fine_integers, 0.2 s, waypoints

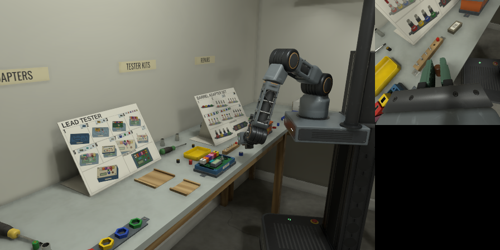R 408 150 87, 23 -87 -45, -97 -24 -3, 14. Base. Camera 479 1469 540, 15 -95 -28, -99 -16 -1
40759,14974,8667,17541,-13935,11135,1433,0,0,0

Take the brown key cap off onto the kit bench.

41767,15557,8792,18292,-11347,13557,0,-1,0,0
